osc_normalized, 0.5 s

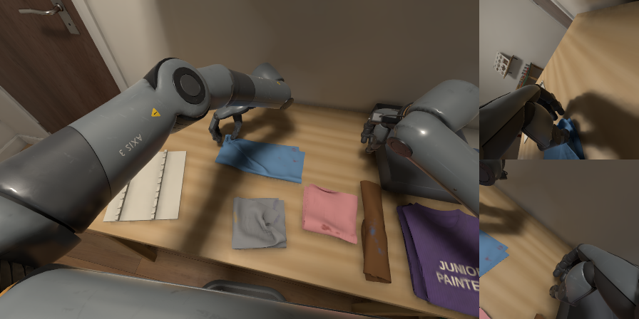R 528 -276 133, -8 0 -100, 99 -8 -8, 16, tips 17 31 124, 25 63 125, 6 63 125, -14 63 121. L 592 120 29, -38 3 -93, 7 -100 -6, 27, tips 17 -25 123, 25 -68 124, 6 -68 124, -14 -68 121. Base. Head 8 55. Camera 122 10 580, 57 8 -82, 14 -99 0

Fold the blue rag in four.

[0.000, 0.000, 0.000, 0.000, 0.000, 0.000, 0.66, 0.000, 0.000, 0.000, 0.000, 0.000, 0.000, 0.000, 0.000, 0.000, 0.000, 0.000, 0.000, 0.029, 0.013, 0.021, -0.013, -0.015, -0.027, 0.43, 0.000, 0.000, 0.000, 0.000, 0.000, 0.000, 0.000, 0.000, 0.000, 0.000, 0.000, 0.000, 0.000, 0.000, 0.000, 0.000, 0.000]
